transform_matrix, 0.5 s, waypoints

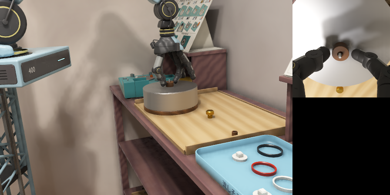R 540 348 127, 0 0 -100, 69 72 0, 38, tips 0 -32 175, 30 101 173, 0 29 178, -30 102 173. Camera 700 -925 402, -20 95 -26, 98 18 -7
matrix: -0.720 0.694 0.000 0.540 0.694 0.720 0.001 0.348 0.001 0.001 -1.000 0.127; gripper: 0.038; thumb: 0.000 -0.032 0.175; index: 0.030 0.101 0.173; middle: 0.000 0.029 0.178; ring: -0.030 0.102 0.173

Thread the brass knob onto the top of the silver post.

matrix: -0.854 0.520 0.002 0.597 0.520 0.854 0.002 0.296 -0.001 0.002 -1.000 0.149; gripper: 0.041; thumb: 0.000 -0.033 0.175; index: 0.030 0.124 0.158; middle: 0.000 0.031 0.178; ring: -0.030 0.124 0.158
